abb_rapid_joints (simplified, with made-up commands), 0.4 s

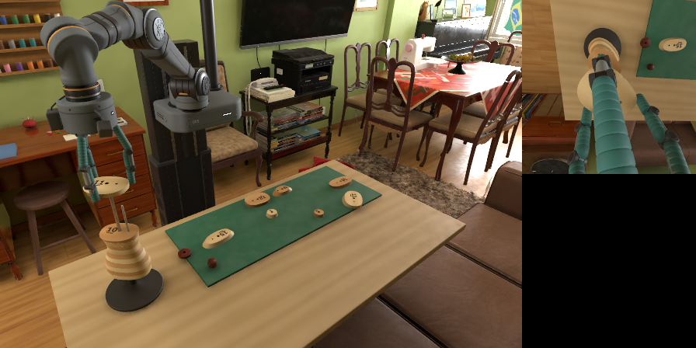R joints 20 31 42 57 -30 97 52, 496 -405 1137, 0 0 -100, -74 67 0, 86. Torso joints 866. Base. Camera 1224 -502 1526, -71 51 -49, 58 81 -1
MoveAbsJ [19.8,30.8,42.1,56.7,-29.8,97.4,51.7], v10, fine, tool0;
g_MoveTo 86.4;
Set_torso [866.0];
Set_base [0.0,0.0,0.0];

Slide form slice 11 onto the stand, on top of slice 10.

MoveAbsJ [14.2,38.0,45.7,60.5,-25.8,87.7,54.0], v150, fine, tool0;
g_MoveTo 78.1;
Set_base [0.0,-0.2,0.0];
